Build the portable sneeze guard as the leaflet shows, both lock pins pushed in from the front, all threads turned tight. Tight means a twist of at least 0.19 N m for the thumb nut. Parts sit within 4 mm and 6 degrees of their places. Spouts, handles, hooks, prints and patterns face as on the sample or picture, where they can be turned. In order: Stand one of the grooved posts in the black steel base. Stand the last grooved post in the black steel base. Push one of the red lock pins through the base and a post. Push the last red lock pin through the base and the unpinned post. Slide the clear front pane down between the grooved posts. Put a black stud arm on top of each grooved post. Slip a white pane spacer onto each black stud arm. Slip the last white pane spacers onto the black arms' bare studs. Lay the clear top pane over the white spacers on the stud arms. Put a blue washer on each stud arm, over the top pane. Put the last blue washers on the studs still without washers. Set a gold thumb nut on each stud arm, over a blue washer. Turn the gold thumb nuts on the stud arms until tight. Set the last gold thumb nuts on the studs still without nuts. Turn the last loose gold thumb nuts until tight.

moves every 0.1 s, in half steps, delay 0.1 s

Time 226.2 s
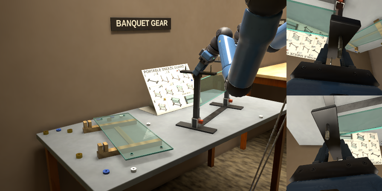C514 R639557676472594521441500420038e665519586 L568556580454582534441501419038e591552494

R501508497 L500508500
R502508499 L500508500
R500506500 L502506499
R500502500500500500515 L501504497500500500515
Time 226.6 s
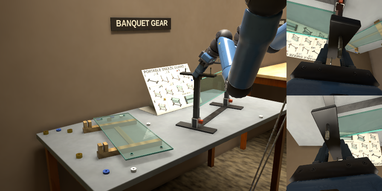C514 R639559676472594520441500420038e665520586 L567559581454582534441501419038e590553493

hold
hold
hold
hold
